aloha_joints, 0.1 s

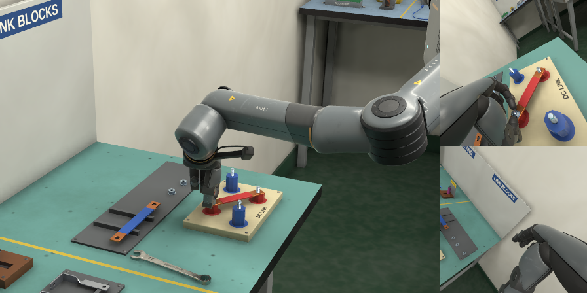R joints 74 71 -28 109 -102 102 -132, 494 -155 453, 0 0 -100, 100 0 0, 96, tips 17 -13 122, 29 106 124, 6 107 125, -18 107 121. L joints 42 54 -49 88 98 -63 -59, 573 182 37, -1 1 -100, -7 100 1, 4, tips 17 -32 107, 25 -61 109, 6 -44 74, -13 -41 66. Torso joints 723. Camera 446 1500 719, 8 -92 -39, -100 -9 2
[0.741, 0.935, -0.859, 1.531, 1.710, -1.103, -1.024, 0.05, 0.017, -0.032, 0.107, 0.025, -0.061, 0.109, 0.006, -0.044, 0.074, -0.013, -0.041, 0.066, 1.289, 1.247, -0.490, 1.904, -1.788, 1.786, -2.305, 1.00, 0.017, -0.013, 0.122, 0.029, 0.106, 0.124, 0.006, 0.107, 0.125, -0.018, 0.107, 0.121, 0.723]

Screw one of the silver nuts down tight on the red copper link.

[0.621, 1.039, -0.873, 1.756, 1.398, -0.827, -0.424, 0.05, 0.017, -0.031, 0.108, 0.025, -0.062, 0.109, 0.006, -0.044, 0.074, -0.013, -0.041, 0.066, 1.289, 1.247, -0.490, 1.905, -1.789, 1.786, -2.305, 1.00, 0.017, -0.013, 0.122, 0.029, 0.106, 0.124, 0.006, 0.107, 0.125, -0.018, 0.107, 0.121, 0.724]
